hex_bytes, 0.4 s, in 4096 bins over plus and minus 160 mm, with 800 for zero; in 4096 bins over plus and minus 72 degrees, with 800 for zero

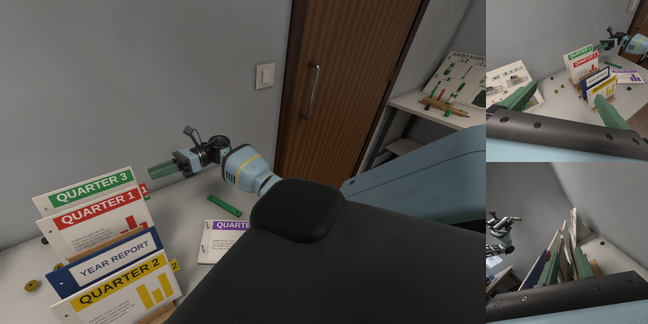R -249 410 469, -84 0 -55, -52 32 79, 30. L -422 237 4, -8 48 87, 95 29 -7, 110. Base. Head -53 38. Camera 620, 0 62 78, 100 0 0

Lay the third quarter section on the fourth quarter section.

7FF80095E800800800B90800800800800800800000800800800800800
